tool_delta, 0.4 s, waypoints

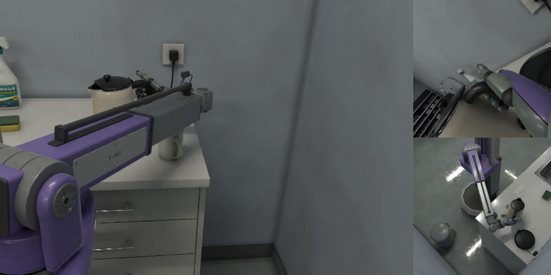R -210 515 1301, -91 -1 -41, -41 10 91, 0, tips 65 96 79, 21 40 79, 5 37 77, -11 37 78, -29 50 85. Camera 1585, 3 45 89, 100 -6 0

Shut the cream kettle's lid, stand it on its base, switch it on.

R524503499497508497500t496502500i501499496m500499495r500498495l501499499
